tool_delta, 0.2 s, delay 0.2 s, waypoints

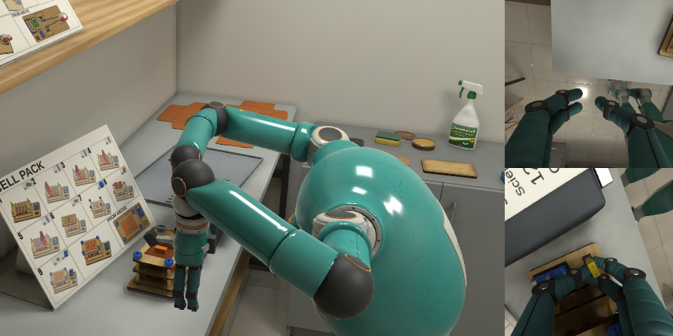R -101 827 1329, 9 99 -5, 79 -10 -60, 0, tips 0 -5 142, 12 11 147, -12 0 142. L -74 686 936, 0 100 0, 14 0 99, 17, tips 0 18 145, 12 -17 146, -12 -17 147. Base. Camera 858, 2 41 91, 100 -6 0

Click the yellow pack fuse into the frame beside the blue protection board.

R498502502500501500500t500520489i500478489m500490495 L502498501500500500499t500500500i500500500m500501500 B500501500
